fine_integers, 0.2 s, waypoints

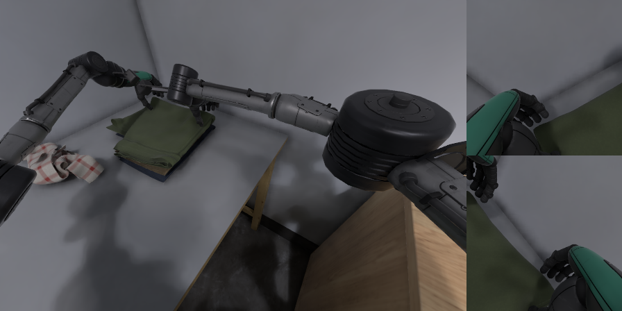R 725 99 68, 25 -3 -97, 96 -12 25, 51, tips 15 14 125, 21 80 126, 4 80 125, -12 81 122, -28 83 109. L 819 285 73, 25 -9 -96, -90 34 -27, 52, tips 15 -13 125, 21 -80 126, 4 -80 126, -12 -81 122, -28 -83 109. Base. Head 0 27. Camera 227 0 381, 70 0 -71, 0 -100 0
72540,9852,6838,22096,19433,2576,5125,1480,1399,12456,2070,8013,12552,406,8035,12516,-1238,8091,12162,-2756,8287,10916,81903,28461,7253,-16842,24451,-3295,5191,1476,-1313,12460,2126,-7965,12576,390,-8043,12554,-1241,-8085,12189,-2770,-8254,10926,0,0,0,-11,4715

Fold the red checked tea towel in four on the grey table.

72570,9767,7385,22097,19431,2578,5156,1503,1390,12456,2066,7955,12552,410,8043,12511,-1235,8112,12164,-2750,8308,10913,82033,28475,7794,-16841,24451,-3295,5169,1482,-1298,12461,2122,-7986,12577,394,-8051,12550,-1237,-8072,12190,-2755,-8238,10920,6,-4,0,-18,4715
